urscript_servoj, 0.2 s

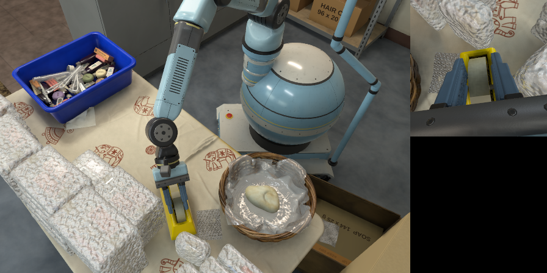R joints -52 52 15 78 46 28 95, 498 834 126, -20 66 -72, 96 29 -1, 34. Camera 428 1258 1003, -1 -61 -79, -100 0 1
servoj([-0.9068, 0.9055, 0.2636, 1.3553, 0.8016, 0.4908, 1.6530])
rq_move(163)

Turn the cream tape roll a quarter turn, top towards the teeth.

servoj([-1.0866, 0.9227, 0.0253, 1.2285, 0.6367, 0.6513, 1.9384])
